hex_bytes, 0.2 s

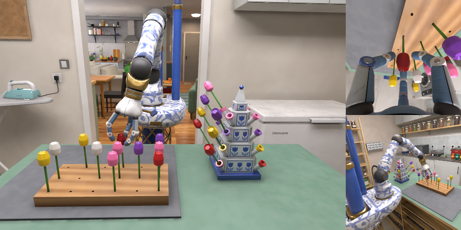R -175 298 706, -27 95 -13, -12 -17 -98, 42, tips 0 -29 147, 25 14 147, -25 15 147. Base. Camera 452, 0 28 96, 100 -1 0

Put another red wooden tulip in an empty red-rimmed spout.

800800800800800800C9980084E8007B97D18018467D9801800800800
